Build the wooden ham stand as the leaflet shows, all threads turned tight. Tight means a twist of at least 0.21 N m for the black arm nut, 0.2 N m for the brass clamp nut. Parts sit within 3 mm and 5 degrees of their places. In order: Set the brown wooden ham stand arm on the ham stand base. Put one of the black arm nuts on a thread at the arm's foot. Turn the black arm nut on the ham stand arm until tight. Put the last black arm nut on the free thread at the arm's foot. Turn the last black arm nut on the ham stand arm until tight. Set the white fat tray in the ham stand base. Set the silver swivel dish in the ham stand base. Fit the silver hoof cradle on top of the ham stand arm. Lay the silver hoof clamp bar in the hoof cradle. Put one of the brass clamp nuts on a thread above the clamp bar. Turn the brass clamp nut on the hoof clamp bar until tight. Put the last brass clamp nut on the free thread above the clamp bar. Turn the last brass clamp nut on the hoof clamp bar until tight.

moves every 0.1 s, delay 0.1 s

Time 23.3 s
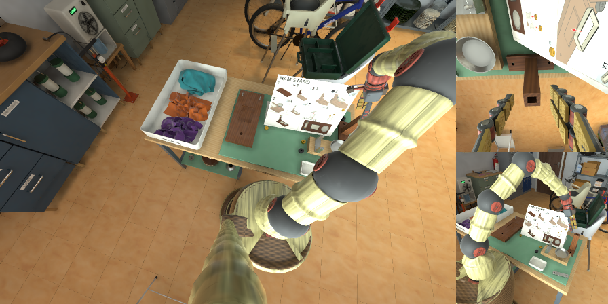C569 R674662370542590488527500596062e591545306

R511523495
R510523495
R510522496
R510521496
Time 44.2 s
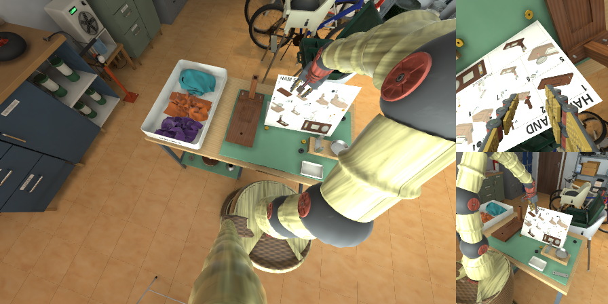C569 R592645391510593535427483567046e559526281

R553499486497522509500
R553499486497522509500
R553499486496522509500
R552499487496521509500
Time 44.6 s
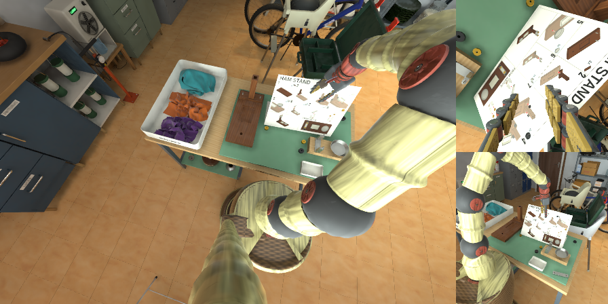C569 R615645385506596527456478587046e568528285

R552500487497521509500
R552501487497521508500
R552502487496521507500
R551505488496520507500
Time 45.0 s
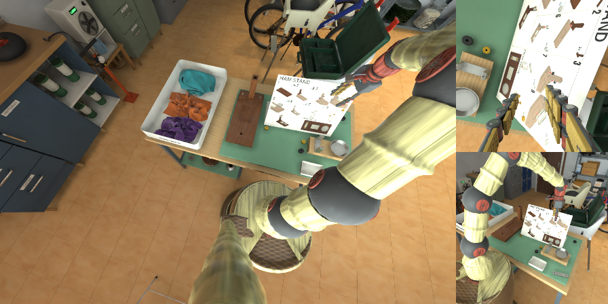C569 R638646379500598521489479597046e580533290

R550507488497519506500
R549510488496518505500
R549511489496518505500
R549513490496517504500
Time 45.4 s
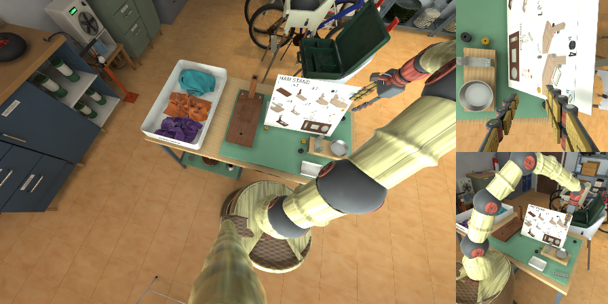C569 R660650374495599516520485597046e595541295

R549517491496516504500
R546522495495516503500
R542527500496515503500
R532534508497512502500
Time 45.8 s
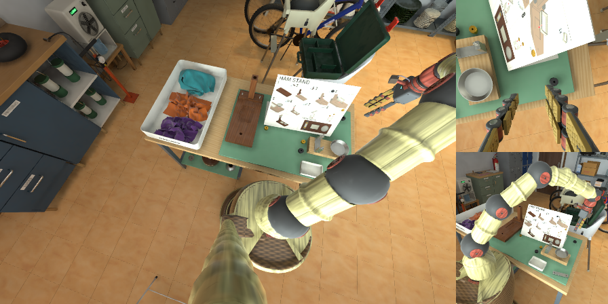C569 R682658371490599511545494589046e611555300

R522540515497510501500
R509543522498506500500
R499543527500503500500
R492542529
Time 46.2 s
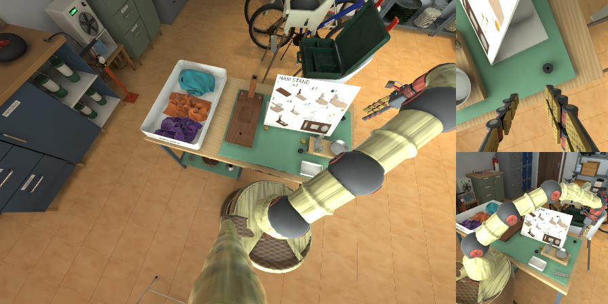C569 R692675377488599508558501582046e622574308

R489541529
R490534525
R492525519
R495511509
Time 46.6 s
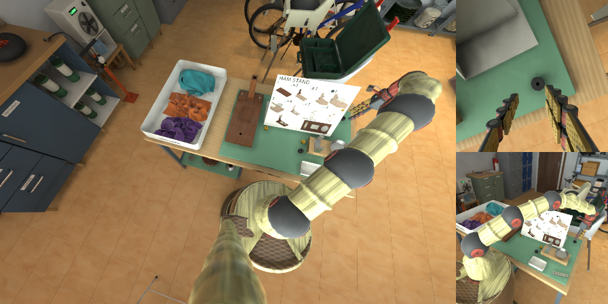C569 R690693389488599507559501581046e624589317

R497502502
hold
hold
hold
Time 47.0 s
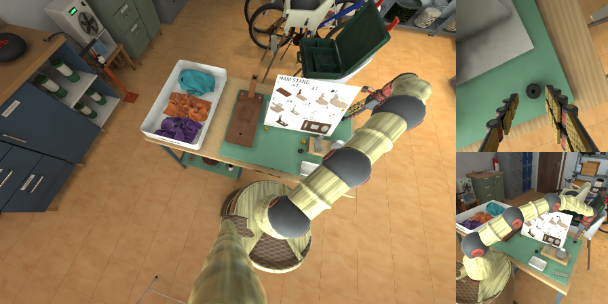C569 R689697391488599508559500581046e624591318

hold
R497498500
R496498500
hold
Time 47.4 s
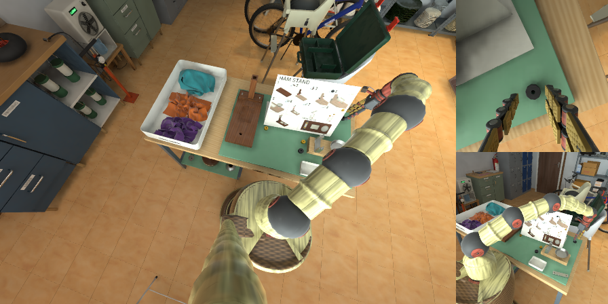C569 R689697392488599508559500581046e624591318

hold
hold
R500506500500500500494
R501514501
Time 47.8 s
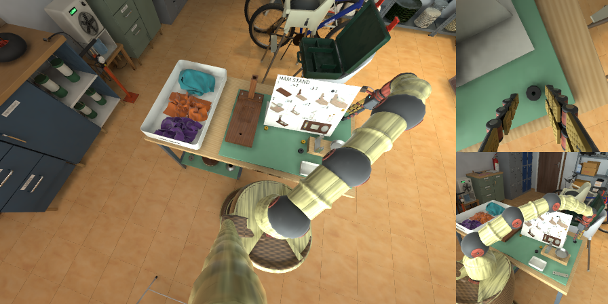C569 R688697392489599508559500581046e624591319

R499518501
R498514501
R497509500
R497507499
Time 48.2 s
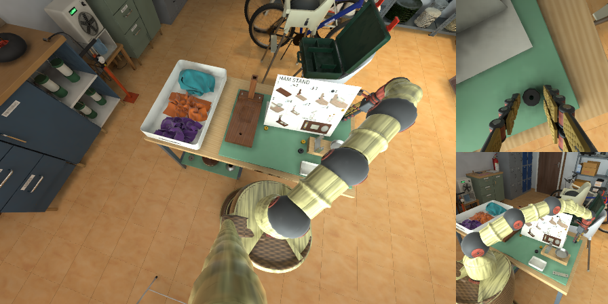C569 R688705393488599508559500581040e624596320

hold
hold
hold
R499498499500500499460
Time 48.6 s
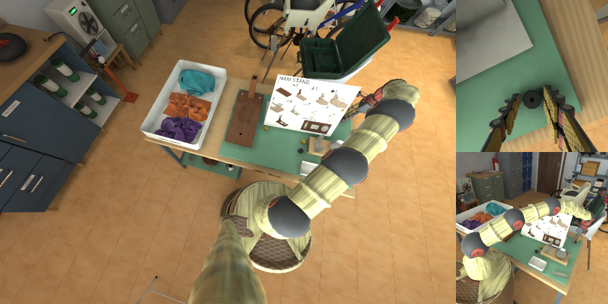C569 R688707393488599508559500581040e625598320

hold
hold
hold
hold
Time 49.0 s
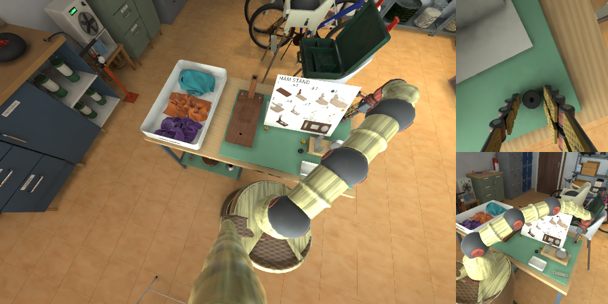C569 R688707393489599508559500581039e625597320

hold
hold
hold
hold
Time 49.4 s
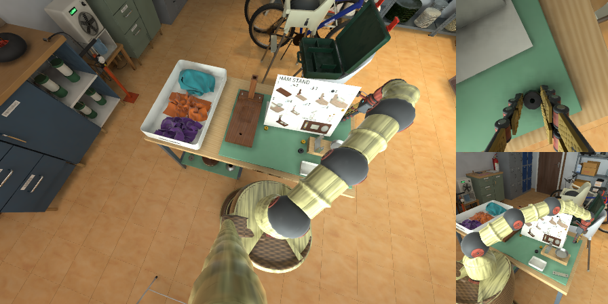C569 R688707393489599508559500581029e625597320

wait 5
R499498498
hold
hold
hold
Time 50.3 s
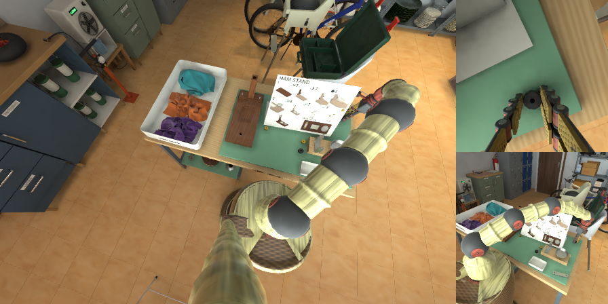C569 R688707393489599508559500581029e625597320

R499484498
R499470496501500500500
R502458491503500499500
R504455483505500498500
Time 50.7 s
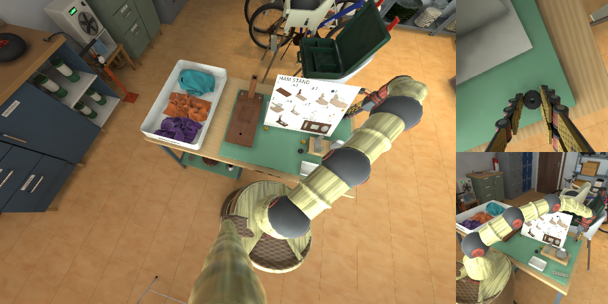C569 R688699391489599509559499581029e624593318

R507450478507500498500
R507449476507500498500
R502450475507497497500
R493452474507493495500
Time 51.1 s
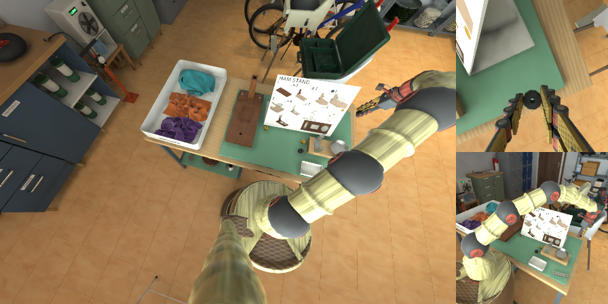C569 R692678383493598520558488581029e621574309

R478459475507487492500
R464468476505480490500
R453481480503476489500
R448490484501474488500
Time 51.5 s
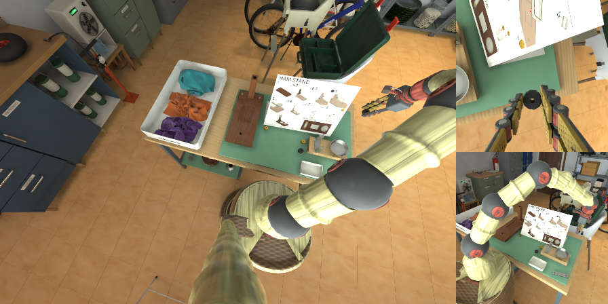C569 R681663373500596529535473590029e608552296

R446497485500473488500
R446498486500473489500
R446498486501473489500
R446498487501472489500
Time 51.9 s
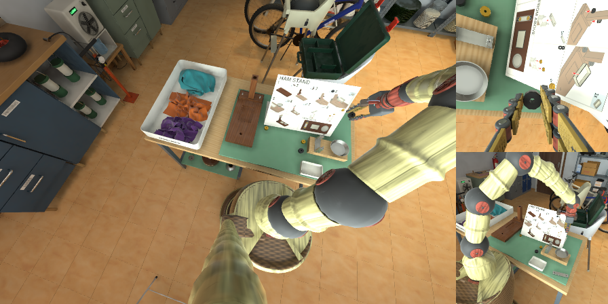C569 R658662367506595531492469595029e591539287

R444498489500472489500
R444498492499472489500
R444499498498471489500
R445501503497470490500
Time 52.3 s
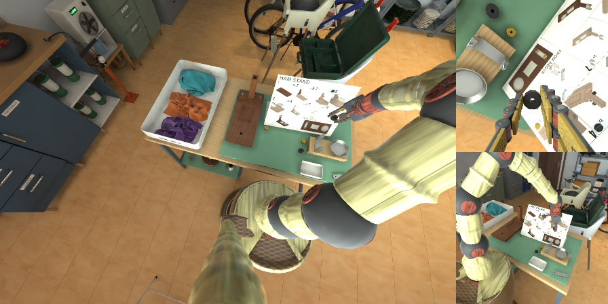C569 R634662364509593534448475582029e576531279

R445501508497470491500
R446501512496470491500
R447501517495471491500
R447502520494471492500
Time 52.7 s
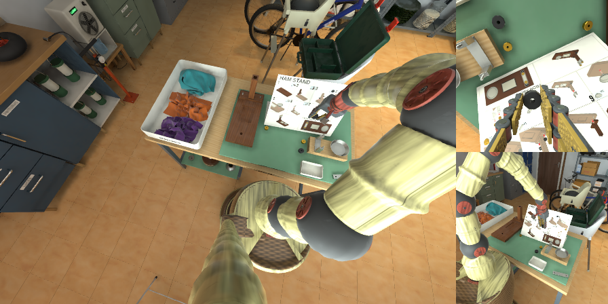C569 R611663368509594533415490551029e566529277

R448503521494471492500
R449502521494471492500
R449502521494472492500
R448502521495471492500
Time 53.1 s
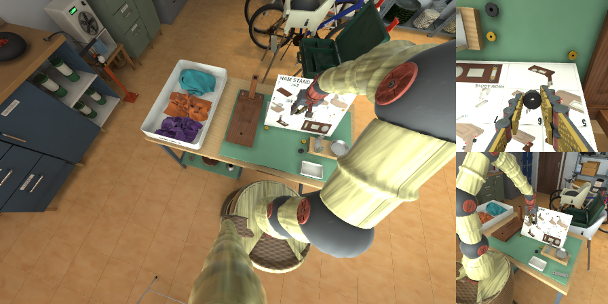C569 R589665377508596527401506510029e560530282

R448502521495471492500
R449502521494471492500
R450503521494471492500
R450503521494472492500
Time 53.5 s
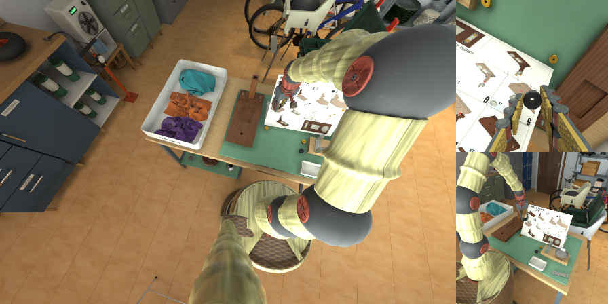C569 R567666387511597521408518466029e553532290

R450502521495472492500
R450502521495471492500
R452504523494472493500
R454506526493473493500
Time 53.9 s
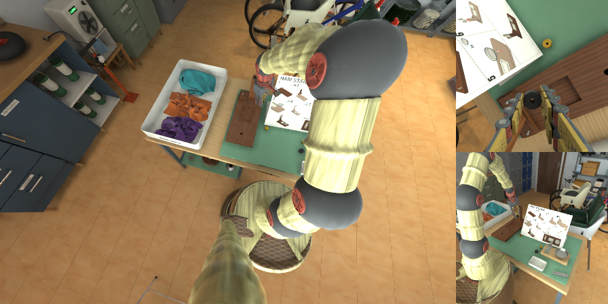C569 R545668397515597518434524429029e544536300

R460510531493475495500
R466515535493479497500
R476520540492484499500
R486523544492488500500
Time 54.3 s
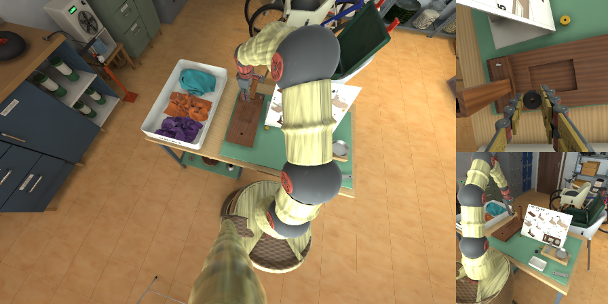C569 R528674411518598511464517408029e535546315

R495526545492493502500
R500526543492496503500
R503522536494498503500
R504515526496499502500
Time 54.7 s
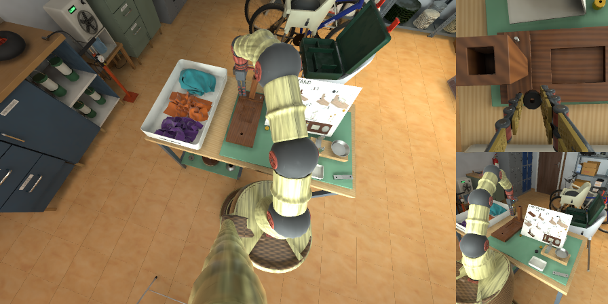C569 R525686430515599499474503404029e532567335

R502506512
hold
hold
hold
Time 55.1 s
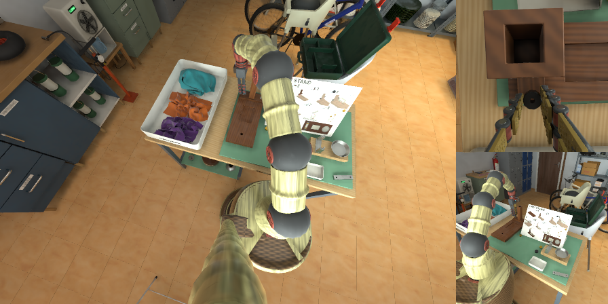C569 R526689435514599496474500403029e533576342

R502499500
hold
R502499500
R503498500
